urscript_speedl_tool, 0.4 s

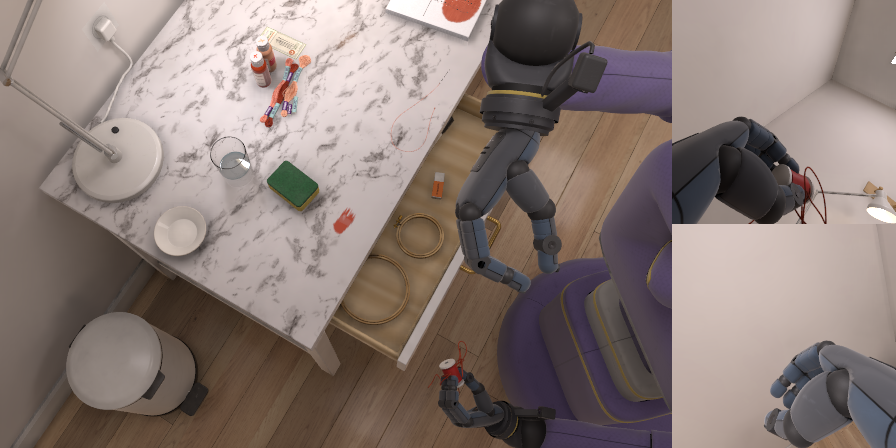R 127 529 148, 45 40 -80, -89 16 -42, 13, tips 17 26 106, 26 55 107, 7 55 107. L 123 1109 114, -46 -38 80, 71 38 59, 8, tips 19 -27 105, 26 -50 106, 7 -50 106. Camera 1976, -7 94 34, 100 7 0

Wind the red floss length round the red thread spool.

speedl(in_tool([0.060, -0.012, -0.027, 0.00, 0.00, 0.00]), a=5) # right
rq_move(215) # right
set_thumb([0.000, 0.000, 0.000]) # right
set_index([0.000, 0.000, 0.000]) # right
set_middle([0.000, 0.000, 0.000]) # right
speedl(in_tool([-0.025, 0.012, -0.016, 0.00, 0.00, 0.00]), a=5) # left
rq_move(255) # left
set_thumb([0.000, 0.000, 0.000]) # left
set_index([0.000, 0.000, 0.000]) # left
set_middle([0.000, 0.000, 0.000]) # left
